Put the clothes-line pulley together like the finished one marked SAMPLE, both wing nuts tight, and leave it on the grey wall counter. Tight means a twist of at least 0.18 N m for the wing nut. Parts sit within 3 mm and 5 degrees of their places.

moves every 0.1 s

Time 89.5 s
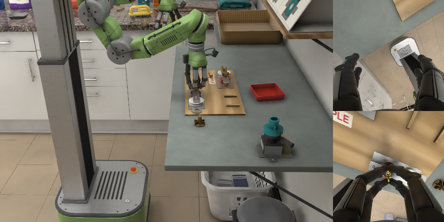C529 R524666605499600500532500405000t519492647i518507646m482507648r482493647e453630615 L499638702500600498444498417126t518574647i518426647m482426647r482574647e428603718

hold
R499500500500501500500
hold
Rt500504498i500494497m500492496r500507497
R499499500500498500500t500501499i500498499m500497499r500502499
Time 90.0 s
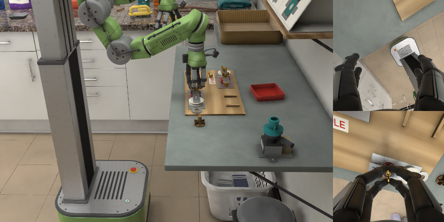C529 R524666605500600500529500404000t519492647i518507646m482507648r482493647e453630615 L499638702500600498444498417126t518574647i518426647m482426647r482574647e428603718

R499499500500497500500t500499500i500501500m500501500r500499500
R499500501500495500500t500499500i500501500m500501500r500499500
R499500501500493500500t500498500i500502500m500502500r500499500
R499500500500491500500t500497500i500502500m500503500r500498500
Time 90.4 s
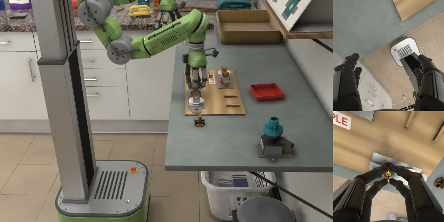C529 R524666605499600500536500407003t519491647i518509646m482508648r482491647e453630615 L499638702500600498444498417126t518574647i518426647m482426647r482574647e428603718

R499499500500487500500t500494500i500505500m500507500r500494500
R499499500500476500500t500491500i500511500m500511499r500489499
R499499500500465500500t500493500i500512500m500509499r500491499
R499499500500454500500i500506500m500505499r500495500
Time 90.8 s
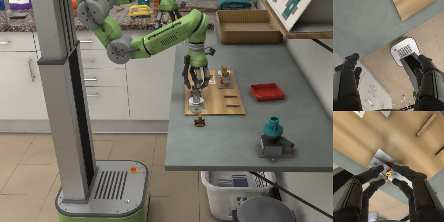C529 R524666605499600499566500425021t519482647i518519646m482517647r482482646e453629616 L499638702500600498444498417126t518574647i518426647m482426647r482574647e428603718

R499499500500446499500i500501500r500499500
R499499500500443499500i500498500
R499500500500441500500
R499500500500441500500
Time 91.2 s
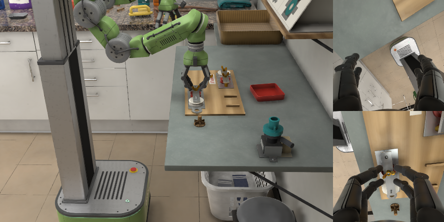C529 R524666605500600500600500501023t519481647i518519646m482519647r482481647e452628616 L499638702500600498444498417126t518574647i518426647m482426647r482574647e428603718

R499499500500441500500
R499499500499441500500
R499499500500441500500
R499499501500441500500
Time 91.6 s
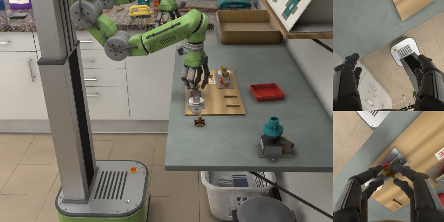C529 R524666605501600500562500579022t519481647i518519646m482519647r482481647e451626616 L499638702500600498444498417126t518574647i518426647m482426647r482574647e428603718

R499500500500442500500
R499500500500442500500
R499499500500441500500
R499499500500441499500
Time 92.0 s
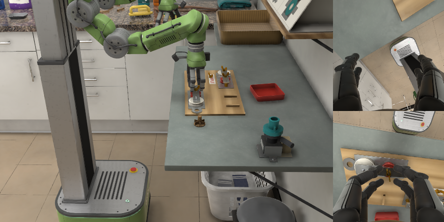C529 R524666605500600501477500597022t519481647i518519646m482519647r482481647e450623616 L499638702500600498444498417126t518574647i518426647m482426647r482574647e428603718

R499499500500441499500
R499499500500441500500
R499499500499442500500
R499500501500442499500
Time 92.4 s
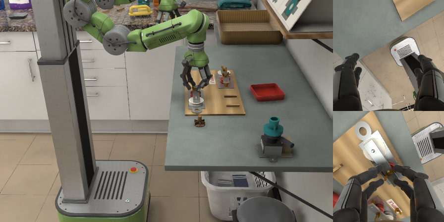C529 R524666605500600501410500543022t519481647i518519646m482519647r482481647e450620616 L499638702500600498444498417126t518574647i518426647m482426647r482574647e428603718

R499499501500441499500
R499499500500441500500
R499499500500441500500
R499499500500441500500
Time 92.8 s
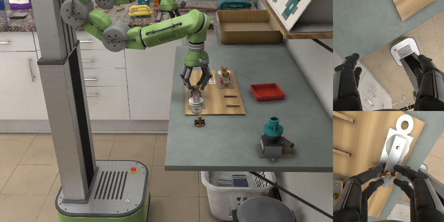C529 R524666605499600501410500456022t519481647i518519646m482519647r482481647e450617616 L499638702500600498444498417126t518574647i518426647m482426647r482574647e428603718

R499500500500441499500
R499500500500442499500
R499499500500441500500
R499499500500441500500
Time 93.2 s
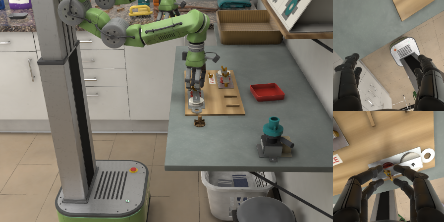C529 R524666605499600500478500402022t519481647i518519646m482519647r482481647e449613616 L499638702500600498444498417126t518574647i518426647m482426647r482574647e428603718

R499499500500446499500
R499500500500466499500
R499499500500488500500
hold
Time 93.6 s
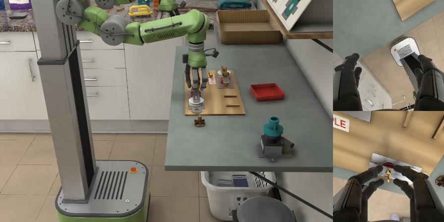C529 R524666605500600500531500405022t519481647i518519646m482519647r482481647e448611616 L499638702500600498444498417126t518574647i518426647m482426647r482574647e428603718

hold
R499500501500502500500t500503500i500498500m500497500r500503500
R499500501500504500500t500505500i500495500m500495500r500505500
R499499500500504500500t500505500m500495500r500505500
